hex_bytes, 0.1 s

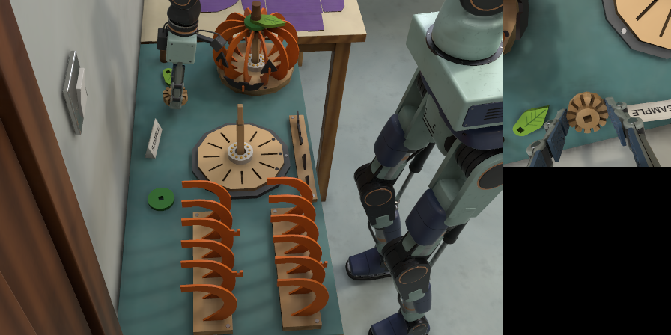R -167 986 1070, -16 99 -1, 6 0 -100, 55. Base. Camera 1848, 1 76 65, 100 -1 0

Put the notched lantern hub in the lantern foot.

82185E6C4800800800AD3800800800
